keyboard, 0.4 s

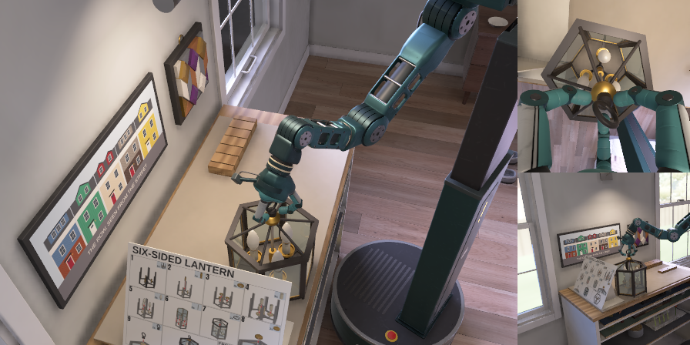R 4 1004 843, -6 100 8, 58 -2 81, 34, tips 0 -28 137, 21 12 136, -21 12 137. Base. Camera 2116, -2 71 70, 100 3 0

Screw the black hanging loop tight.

> a1 r6 s4 i4 q6 j3 z43 thumb 0 -15 14 index 12 7 14 middle -14 8 14
